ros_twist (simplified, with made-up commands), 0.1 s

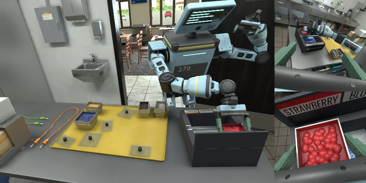R 707 -77 134, 64 -15 -76, -22 -98 0, 110. L 235 286 480, 61 -73 -30, -72 -67 19, 110. Base. Camera 1200 -570 653, -89 12 -44, 17 98 -7

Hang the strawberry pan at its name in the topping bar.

right_twist: {linear: {x: 0.000, y: 0.000, z: 0.068}, angular: {x: 0.00, y: 0.00, z: 0.00}}
right_gripper: {position: 0.110}
left_twist: {linear: {x: 0.000, y: 0.000, z: 0.000}, angular: {x: 0.00, y: 0.00, z: 0.00}}
left_gripper: {position: 0.110}
cmd_vel: {linear: {x: 0.000, y: 0.000}, angular: {z: 0.00}}
